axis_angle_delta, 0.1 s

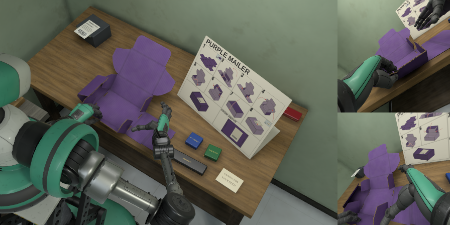R 419 -208 900, 25 87 -42, 95 -30 -7, 96, tips 15 -36 106, 21 130 107, 4 130 108, -12 130 104, -31 124 85. L 351 -14 852, 43 -11 -90, -87 20 -45, 0, tips 18 -45 121, 25 -56 124, 5 -57 124, -12 -57 121, -28 -57 109. Base. Camera -241 -602 2103, 50 22 -84, 41 -91 0

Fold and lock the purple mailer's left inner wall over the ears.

right position: 0.0 0.0 0.0; thumb: -0.1 0.0 0.1; index: 0.0 0.0 0.0; middle: 0.0 0.0 0.0; ring: 0.0 0.0 0.0; little: 0.0 0.1 -0.1
left position: 0.0 0.0 0.0; rotation: -0.18 0.90 0.40 0.1; gripper: 0.0; thumb: 0.2 -3.1 -2.0; index: -0.6 2.1 -1.0; middle: 0.0 1.0 -0.5; ring: 0.1 0.4 -0.2; little: 0.0 0.0 0.0
base: 0.0 0.0 0.0
